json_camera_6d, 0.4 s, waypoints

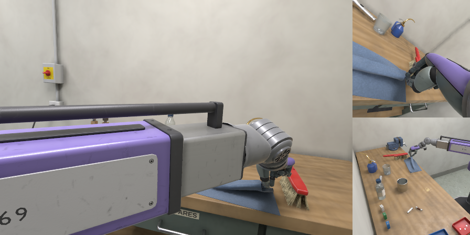R 255 184 500, 15 92 37, 59 -38 71, 0, tips 15 43 120, 24 55 121, 6 54 121, -8 28 64, -17 31 56. Camera 310, 7 -98 -16
{"arm": {"position": [0.255, 0.184, 0.500], "rotation": [-0.790, -0.112, 0.603, 0.595, -0.381, 0.708], "gripper": 0.000, "thumb": [0.015, 0.043, 0.120], "index": [0.024, 0.055, 0.121], "middle": [0.006, 0.054, 0.121], "ring": [-0.008, 0.028, 0.064], "little": [-0.017, 0.031, 0.056]}}

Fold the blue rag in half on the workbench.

{"arm": {"position": [0.260, 0.183, 0.500], "rotation": [-0.921, -0.149, 0.360, 0.383, -0.523, 0.761], "gripper": 0.000, "thumb": [0.016, 0.054, 0.115], "index": [0.022, 0.047, 0.118], "middle": [0.005, 0.050, 0.119], "ring": [-0.008, 0.029, 0.063], "little": [-0.016, 0.031, 0.057]}}
